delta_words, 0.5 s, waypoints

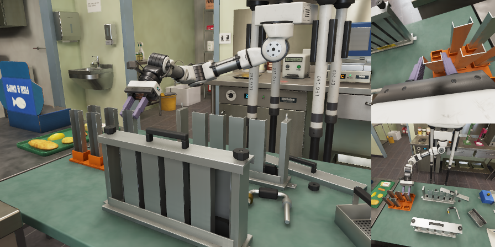R -181 224 925, -38 64 -67, -85 3 52, 42. Base. Camera 387, -1 27 96, 100 3 0

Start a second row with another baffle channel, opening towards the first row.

R right 2 up 40 away 1 tipaway 0 close 10 B500500500
